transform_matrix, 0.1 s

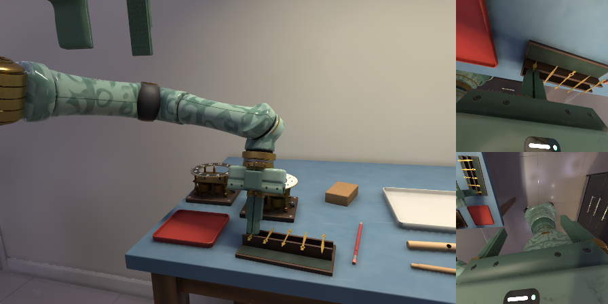R 410 42 382, 0 0 -100, 0 -100 0, 110. L 511 346 43, -8 -33 -94, 98 -21 -1, 1. Camera 539 -232 352, -12 96 -25, 99 12 -4
right matrix: 1.000 0.000 -0.001 0.410 0.000 -1.000 0.000 0.042 -0.001 0.000 -1.000 0.382; gripper: 0.110
left matrix: 0.189 0.978 -0.083 0.511 0.922 -0.206 -0.329 0.346 -0.339 -0.014 -0.941 0.043; gripper: 0.001

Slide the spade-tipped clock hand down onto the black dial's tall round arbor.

right matrix: 1.000 0.000 0.000 0.410 0.000 -1.000 0.000 0.042 0.000 0.000 -1.000 0.382
left matrix: 0.190 0.978 -0.083 0.511 0.922 -0.206 -0.329 0.347 -0.339 -0.014 -0.941 0.044; gripper: 0.004
